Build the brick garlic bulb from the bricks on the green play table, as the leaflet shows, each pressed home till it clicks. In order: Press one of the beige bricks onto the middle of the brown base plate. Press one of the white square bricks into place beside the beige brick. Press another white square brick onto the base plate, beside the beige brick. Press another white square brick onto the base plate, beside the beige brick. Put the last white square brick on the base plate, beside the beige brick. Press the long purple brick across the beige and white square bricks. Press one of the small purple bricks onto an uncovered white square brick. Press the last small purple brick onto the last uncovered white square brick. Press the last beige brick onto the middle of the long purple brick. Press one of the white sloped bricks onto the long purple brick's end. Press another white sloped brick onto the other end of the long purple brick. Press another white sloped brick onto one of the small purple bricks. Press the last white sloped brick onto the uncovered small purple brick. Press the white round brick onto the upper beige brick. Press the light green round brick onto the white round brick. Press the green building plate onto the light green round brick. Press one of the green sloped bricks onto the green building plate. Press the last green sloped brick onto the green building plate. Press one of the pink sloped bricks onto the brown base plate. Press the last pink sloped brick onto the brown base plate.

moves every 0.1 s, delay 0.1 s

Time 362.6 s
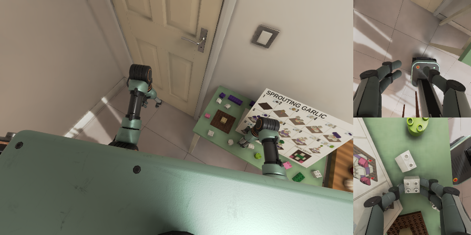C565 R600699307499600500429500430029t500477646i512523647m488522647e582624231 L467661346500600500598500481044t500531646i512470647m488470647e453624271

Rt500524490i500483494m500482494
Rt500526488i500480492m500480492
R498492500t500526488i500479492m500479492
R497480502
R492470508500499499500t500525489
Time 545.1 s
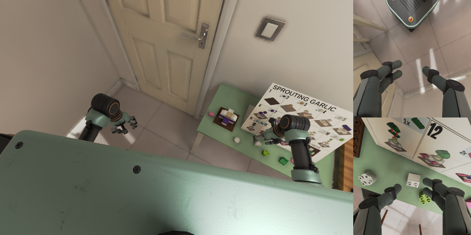C565 R617684303500600500600500496044t500469645i512530646m488530647e599617226 L438665314500600500414500448041t500530646i512471647m488472646e408618241

R500513500
R500512500
R500511499
R500508499
R500505499
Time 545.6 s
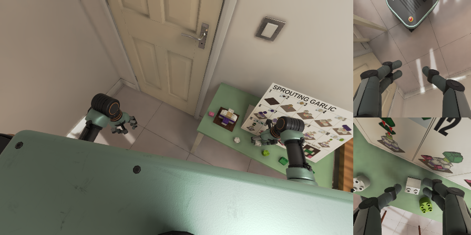C565 R617690303500600499600500497044t500469645i512530646m488530647e597619228 L438665314500600500414500448041t500530646i512471647m488472646e408618241

hold
hold
hold
Rt500510500m500490500
hold
hold
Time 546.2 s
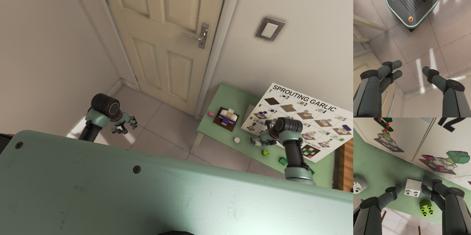C565 R617692303500600499600500497038t500473646i512530646m488526647e596619228 L438665314500600500414500448041t500530646i512471647m488472646e407618241

hold
Rt500504500m500495499
Rt500505499m500493498
Rt500507499m500490497
R500500499t500507498m500488496
Rt500508498m500487496
Rt500508497m500485495
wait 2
R498487501500488500500
